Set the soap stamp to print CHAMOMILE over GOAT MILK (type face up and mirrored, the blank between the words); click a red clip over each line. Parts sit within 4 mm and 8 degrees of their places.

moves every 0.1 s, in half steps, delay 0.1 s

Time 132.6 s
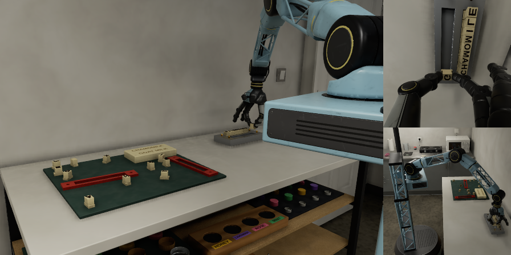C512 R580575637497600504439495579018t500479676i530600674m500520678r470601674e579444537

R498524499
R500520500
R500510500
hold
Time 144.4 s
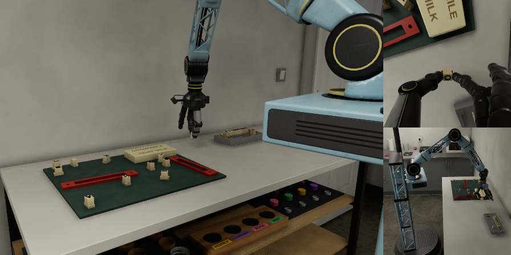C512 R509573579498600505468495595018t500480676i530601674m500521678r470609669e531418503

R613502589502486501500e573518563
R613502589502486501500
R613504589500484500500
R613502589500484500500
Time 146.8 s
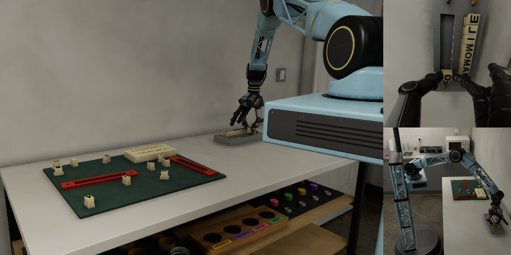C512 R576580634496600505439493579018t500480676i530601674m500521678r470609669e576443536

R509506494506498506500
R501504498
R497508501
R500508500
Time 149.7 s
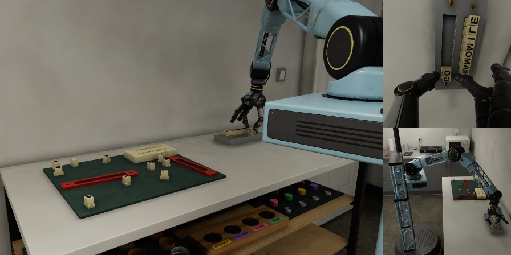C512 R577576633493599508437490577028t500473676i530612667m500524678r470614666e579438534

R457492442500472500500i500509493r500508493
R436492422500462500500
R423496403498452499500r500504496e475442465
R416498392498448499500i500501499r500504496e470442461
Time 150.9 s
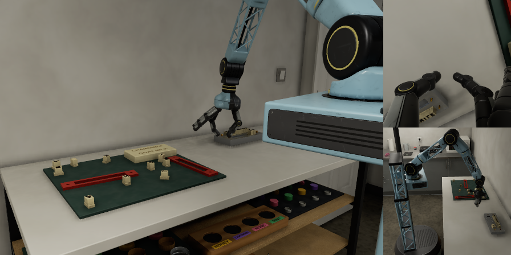C512 R531574572492600499401492487027t500473676i530624657m500524678r470625657e565410513

R413500389498446499500
R412500387498446499500
R411502388498446499500e448486466
R414502388500446500500e444488465
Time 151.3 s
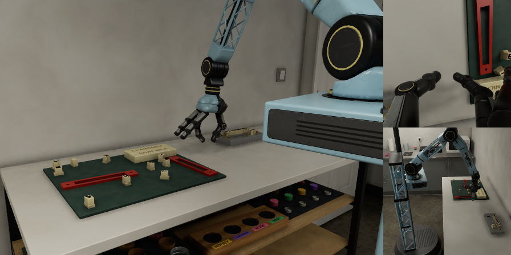C512 R513574548494600496414493450027t500473676i530625657m500524678r470625657e555406506

R414504388500446500500e444492465
R414504388500446500500e444496465
R412506387498446499500e441502463
R411506388498446499500
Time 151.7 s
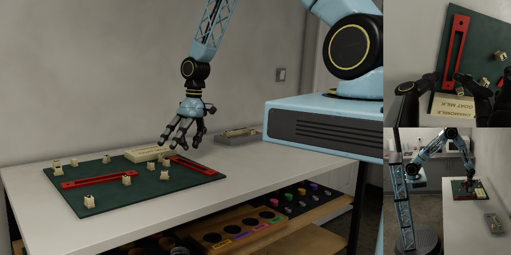C512 R495575525496600495440493420027t500474676i530625657m500524678r470625657e543405498

R412508387500446500500
R414506388500446500500
R414506388500448500500
R411508388500448500500
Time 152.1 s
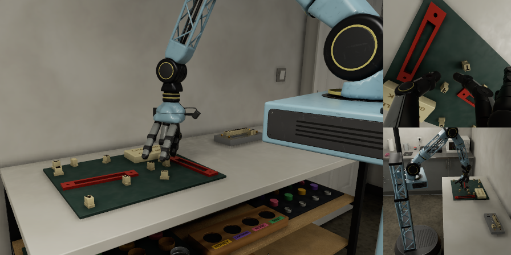C512 R478576501499600494475494403027t500474676i530625657m500524678r470625657e530406489

R412508387500446500500
R412506387500446500500
R414506388501446503500e437520451
R414508388501446503500
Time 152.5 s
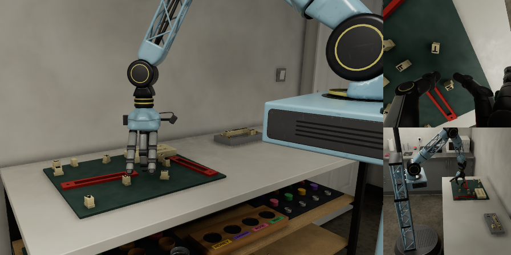C512 R460578477502600494514494401027t500474676i530625657m500524678r470625657e516411479

R415506386500446500500
R416506392500448500500
R422504400501452503500
R435504416501460503500
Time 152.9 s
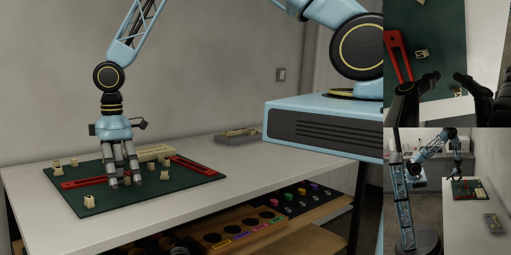C512 R442580454504600495551494414027t500474676i530625657m500524678r470625657e504417470

R450502434499470502500
R467500459500480500500
R483500479
R494500494499496502500
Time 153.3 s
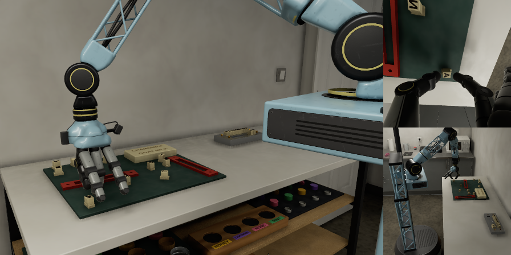C512 R433580442504600497567494426027t500474676i530625657m500524678r470625657e499421466

hold
R502498501
hold
hold
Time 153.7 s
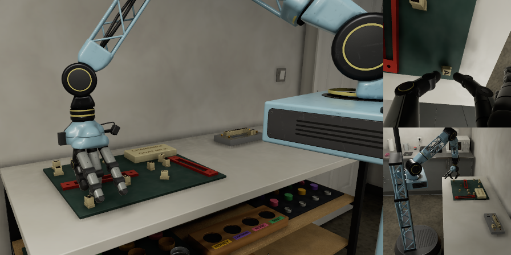C512 R433580441504600496568494427027t500474676i530625657m500524678r470625657e499421467

Rt500496500m500504500
Rt500495500m500505500
hold
hold
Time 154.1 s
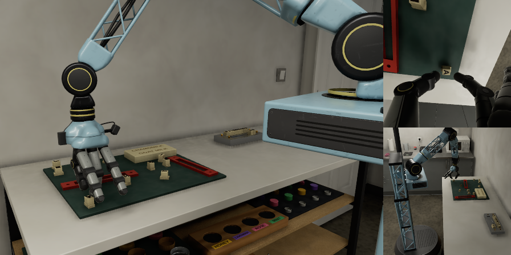C512 R433580441504600496568494426034t500470676i530625657m500528678r470625657e499421467

hold
hold
R500518500502504501500t500502500m500498500
R501532498502508501500t500505500m500495500
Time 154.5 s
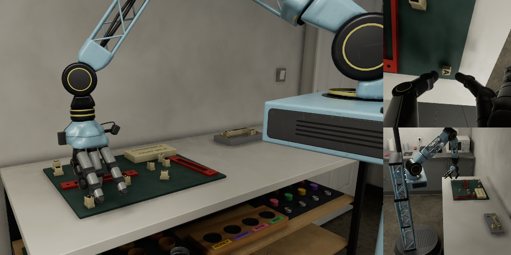C512 R433581441503600496567495426037t500469676i530625657m500529678r470625657e499422466

R501536498
R501526498t500505500m500495500
R502514501t500505500m500495500
R500504500500500500500t500505500m500495500
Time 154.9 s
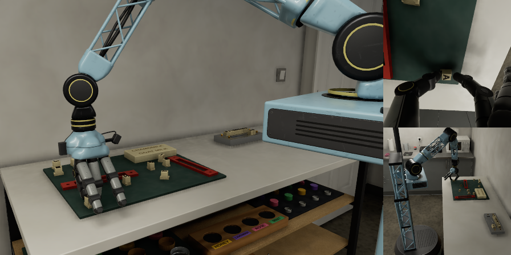C512 R433587441503600496565495424025t500475676i530625657m500522678r470625657e496425466

Rt500505500m500495500
Rt500505500m500495500
Rt500501500m500497499
R502498501t500503498i500495504m500493497r500495504
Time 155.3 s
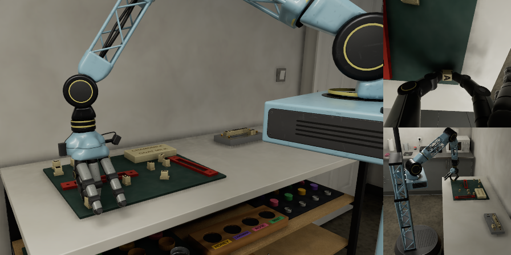C512 R433587441503600496565495424019t500478676i530625657m500520679r470625657e496425466

R502488501t500504498i500493506m500492497r500493506
R500474500t500506498i500492506m500492497r500492506
R500456500i500492506r500492506
R502448501i500492506r500492506
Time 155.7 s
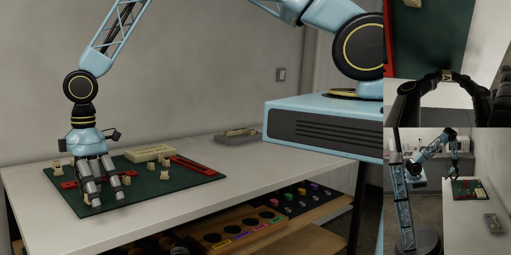C512 R433582441503600496565495424018t500478676i530616664m500519678r470616664e498422466

R508452510500504500500i500492505r500492505
R518464524500512500500i500492505r500492505
R534476546498522499500i500492505r500492505
R551484567498532499500i500494504r500493504
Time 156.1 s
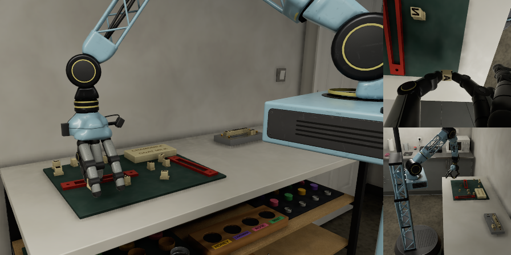C512 R436574446503600496558495419018t500478676i530606670m500519678r470606670e505415468

R566490592500544500500i500494504r500494503e548464525
R579494605500550500500e552464527
R585496611498552499500
R586498612499554497500
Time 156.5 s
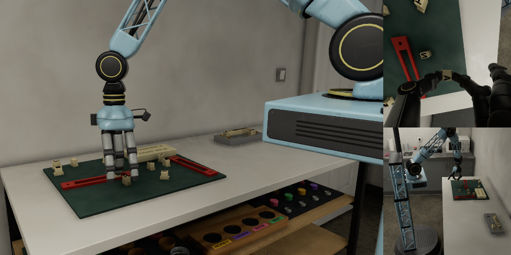C512 R451572467501600495528495404018t500478676i530601674m500519678r470600673e516408474

R586502612499554497500
R585500611501554498500
R584500613501554498500
R585500611500552500500
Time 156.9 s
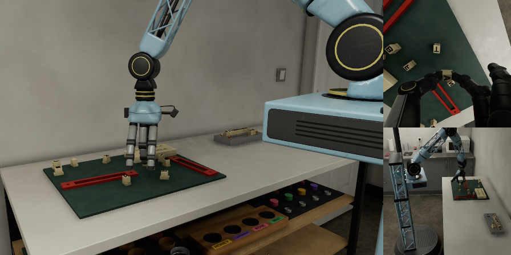C512 R469572490500600495488495401018t500478676i530600674m500519678r470600673e527404483

R585500611500552500500
R585498611501554498500
R585500611501554498500
R583500610503554499500
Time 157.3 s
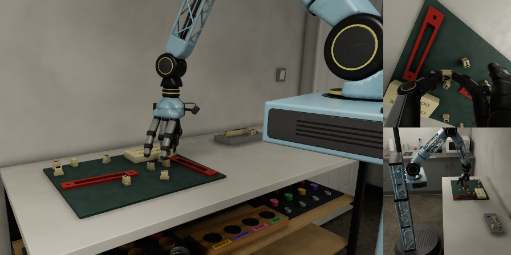C512 R486572514498600495451495413018t500478676i530600674m500519678r470600673e538403492

R586502612502554501500e546502535
R585500611500552500500e546504535
R585500611500552500500
R585502611501554498500
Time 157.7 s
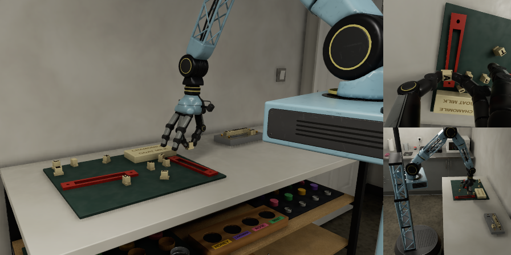C512 R503573537496600496422495438018t500478676i530600674m500519678r470600673e549404500

R586502610501554498500
R583502610501554498500
R583502610502554501500
R585502611502554501500
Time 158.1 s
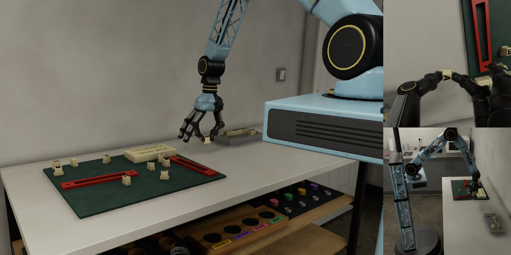C512 R520573560495600498404495473018t500478676i530600674m500519678r470600673e557408508

R585502611503552499500
R583502610501552498500e522532536
R583502610501554498500e522534536
R584502608502554501500e522538539
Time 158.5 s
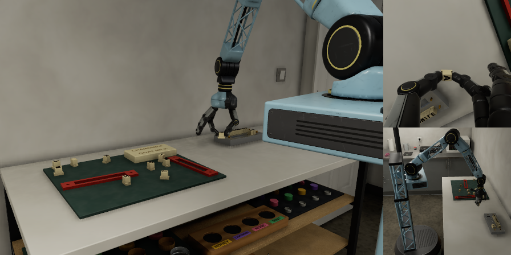C512 R537573584496600500401496512018t500478676i530600674m500519678r470600673e563414516

R586504610502554501500
R583504610503554499500
R583502610503552499500
R581500609503552499500
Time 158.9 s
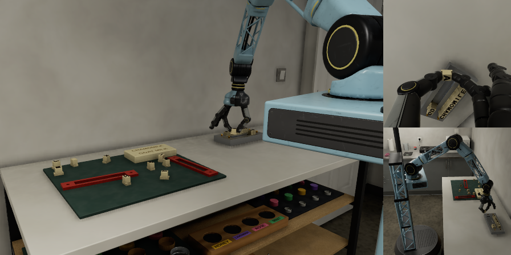C512 R555574607496600502413495549018t500478676i530600674m500519678r470600673e568424525

R580502603503550499500
R568502593501544498500
R554502571502536501500
R541500551502526501500
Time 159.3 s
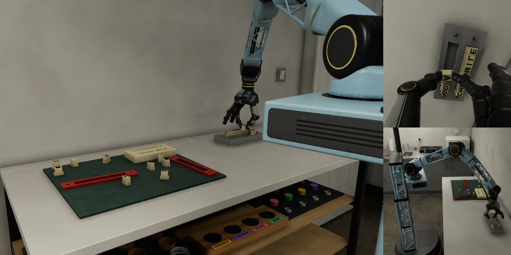C512 R569574627497600503433496574018t500478676i530600674m500519678r470600673e572436533

R523500530503514499500
R510502514501506498500
R502512504
R500520500
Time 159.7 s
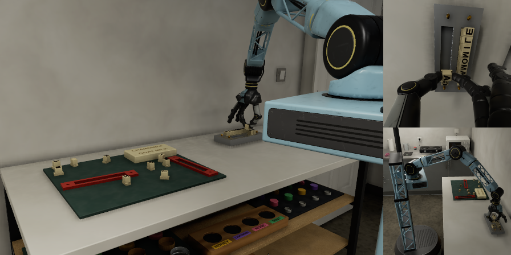C512 R572575631497600503439496579018t500478676i530600674m500519678r470600673e573440535

R500524500502500501500
R498518499
R501510498
hold
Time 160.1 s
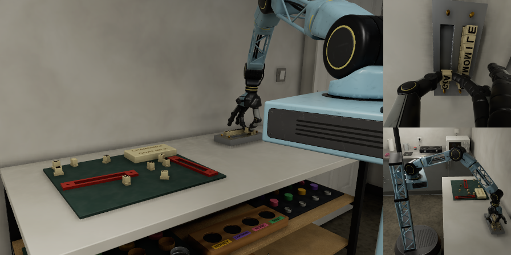C512 R572579631497600504439495579018t500478676i530600674m500519678r470600673e573442535

hold
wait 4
R499500497
hold
hold
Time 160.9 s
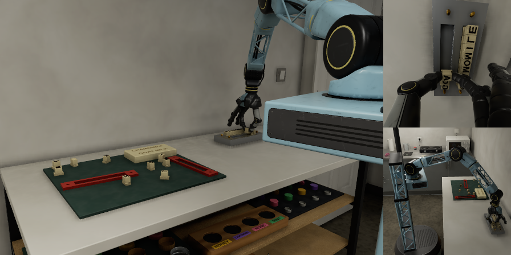C512 R572579631497600504439495579018t500478676i530600674m500519678r470600673e573442535

hold
R503506499500502500500
R506510499
R504512498
R501508498
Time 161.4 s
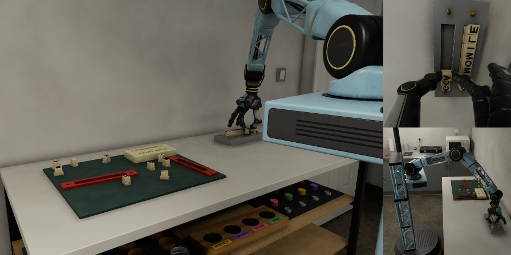C512 R573581631497600504439495579018t500478676i530600674m500519678r470600673e573443536

R500508500
R502508501
R502508501
R502506501
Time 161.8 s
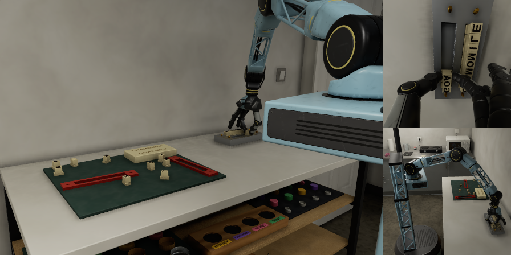C512 R573583631497600504439495579018t500478676i530600674m500519678r470600673e574444536

hold
hold
Rt500503499m500496499
R500504500t500499500m500499500
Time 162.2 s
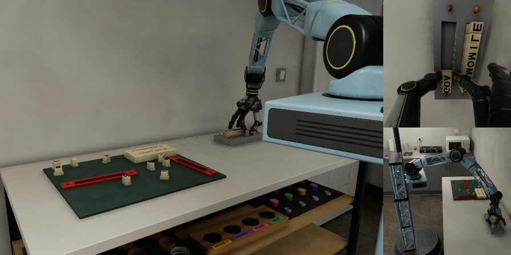C512 R573583631497600504439495579018t500478676i530600674m500519678r470600673e574444536

Rm500501500
hold
Rt500498500m500501499
hold
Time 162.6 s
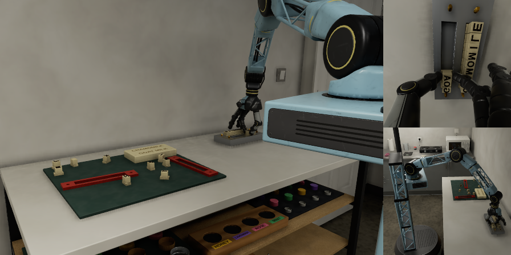C512 R573583631497600504439495579020t500478675i530600674m500521678r470600673e574444536

Rt500495501m500503500
Rt500495501
R500498500t500495501m500504501
R500490500t500495501
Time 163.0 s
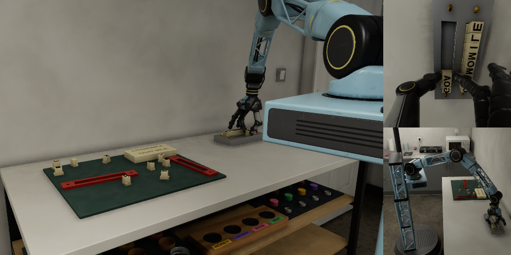C512 R573583631497600504439495579022t500476675i530600674m500521678r470600673e574444536

R500476500
R500464500t500501500i500502499m500502500r500502499
R496464492i500513492m500500499r500512493
R488476482499498502500i500516490m500499500r500518489
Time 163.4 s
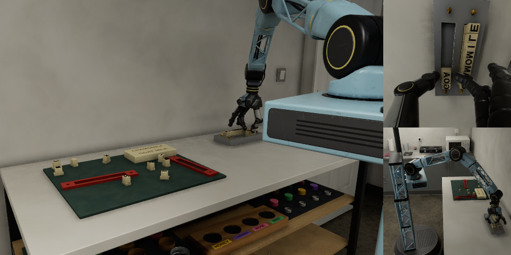C512 R573577631497600504439494579029t500473676i530601673m500525678r470602673e574440535

R474484463500494500500i500516489r500517488e482466481
R459490442498488499500i500512491r500511492e471456471
R440494417498484499500i500508493r500507494e465444462
R427496397500482500500i500505496e462436456
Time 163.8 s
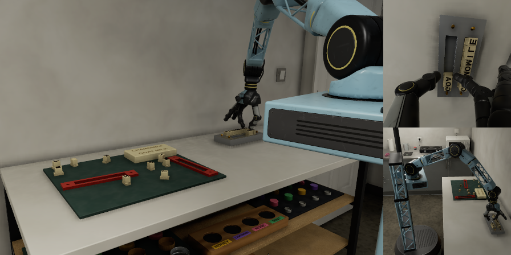C512 R567575622496600504435495576027t500474676i530621660m500524678r470621660e569430529

R420498385500480500500i500502498r500503498
R417498383498478499500i500505496
R417500383498478499500
R417500383497478501500i500502498
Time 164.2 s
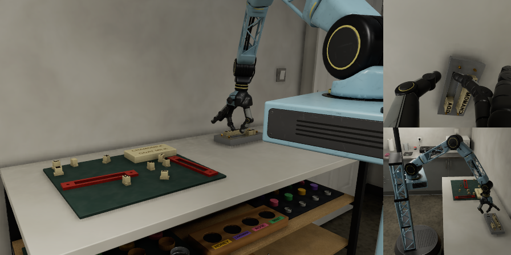C512 R551574598496600504424494565027t500474676i530624658m500524678r470625657e561417518

R417500383497478501500
R417498383498478499500
R417500383498478499500
R417502383498480499500
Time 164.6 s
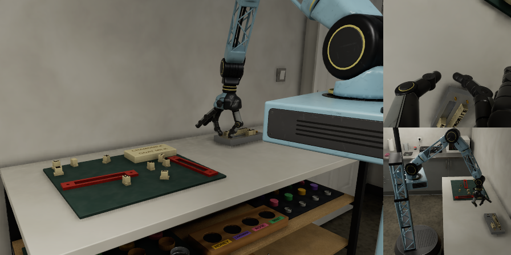C512 R534574573495600503415495552027t500474676i530625657m500524678r470625657e553409508

R417506383499480502500
R417508383499478502500
R419508384498478499500e443484448
R417508383498478499500e438488445
